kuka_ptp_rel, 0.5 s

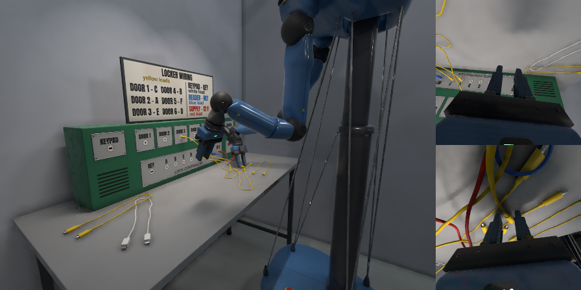R joints -16 19 61 16 -96 -135, 450 -43 819, -34 19 -92, -49 -87 0, 29. L joints 56 -6 122 26 -102 -56, 354 449 987, 47 -8 -88, 15 99 -1, 27. Torso joints 780. Base. Camera -133 1027 1157, 57 -80 -17, -82 -58 -2

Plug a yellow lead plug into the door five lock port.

R: PTP_REL {A1 0.14, A2 0.84, A3 -1.97, A4 0.22, A5 0.43, A6 -0.34}
R: GRIP(0.0)
L: PTP_REL {A1 -0.11, A2 0.07, A3 -0.10, A4 -0.06, A5 0.04, A6 0.08}
